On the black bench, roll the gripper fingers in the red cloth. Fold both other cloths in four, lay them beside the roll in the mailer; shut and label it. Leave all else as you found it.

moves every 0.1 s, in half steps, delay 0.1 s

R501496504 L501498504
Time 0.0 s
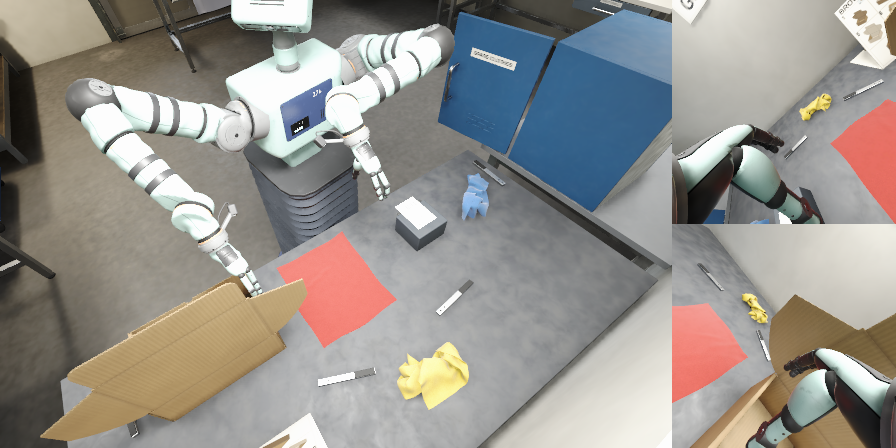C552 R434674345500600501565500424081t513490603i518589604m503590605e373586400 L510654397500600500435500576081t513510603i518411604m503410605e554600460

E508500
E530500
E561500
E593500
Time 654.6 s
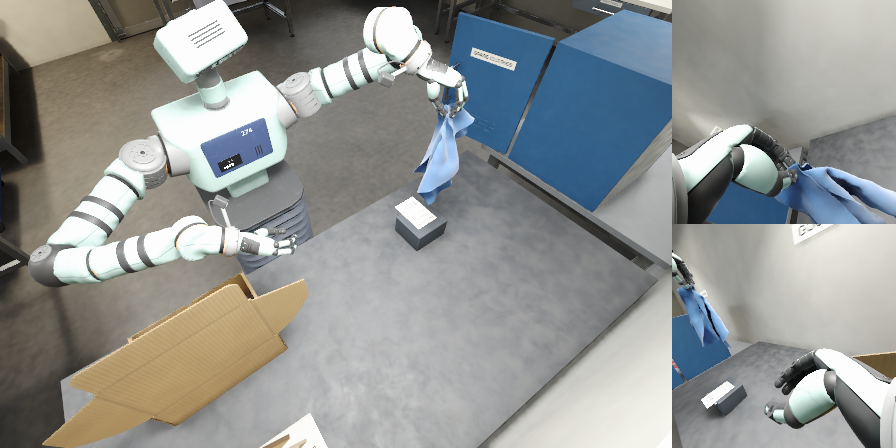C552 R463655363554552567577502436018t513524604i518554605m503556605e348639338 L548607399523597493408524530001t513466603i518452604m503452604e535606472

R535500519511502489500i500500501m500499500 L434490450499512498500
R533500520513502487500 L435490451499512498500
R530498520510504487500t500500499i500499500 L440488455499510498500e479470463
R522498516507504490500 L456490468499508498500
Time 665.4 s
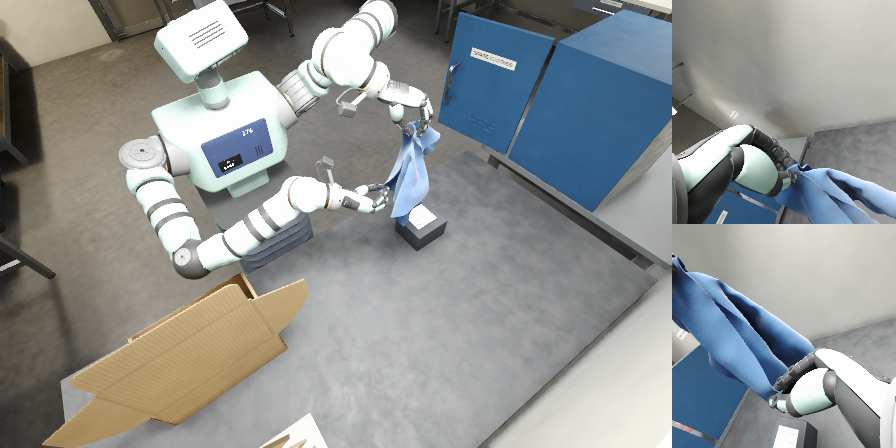C552 R518649388570522568563526427000t512533605i518544606m504543605e407656350 L531605385526597498404526507001t513466603i517452605m503452604e518582458

Rt500507499m500495500
Rt501507498m500498499
Rt501512496i498492498m500497498
Rt502515495i498491497m500496497
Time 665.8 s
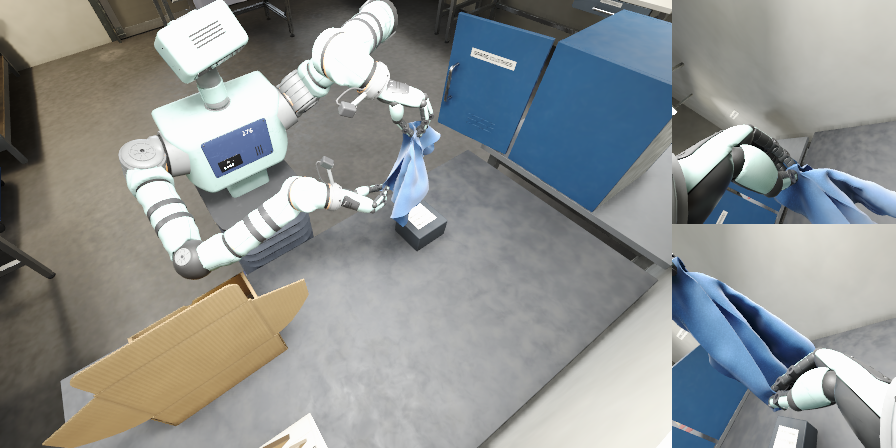C552 R518649388570522568563526427000t512533606i519543606m503541606e407656350 L531605385526597498404526507001t513466603i517452605m503452604e518582458

hold
hold
hold
hold
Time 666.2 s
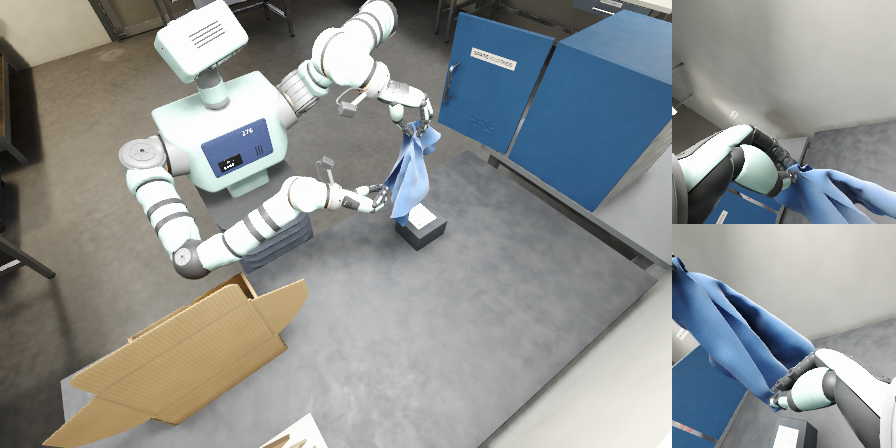C552 R518649388570522568563526427000t512534606i518542606m503541606e407656350 L531605385526597498404526507001t513466603i517452605m503452604e518582458

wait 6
R493494500498500501500 L500496503498500501500
R489492499494500502500 L502498506497502502500e506502508
R485488494489500506500 L504500509497506502500e512508516
R481484492486498508500 L509502511495510504500e519516518
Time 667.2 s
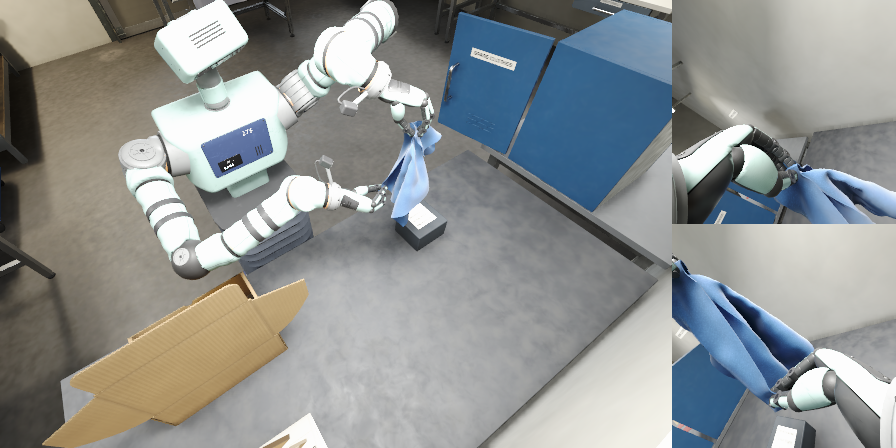C552 R517648388569525568563524426000t512534606i518542606m503541606e406654349 L532605385524597497403524508001t513466603i517452605m503452604e519582460

R478482491482498509500 L511506511494510505500
R479478489479498509500 L513508513492512506500
R479476489479496511500 L511508514492514506500
R477474490479496511500 L511508514491512504500
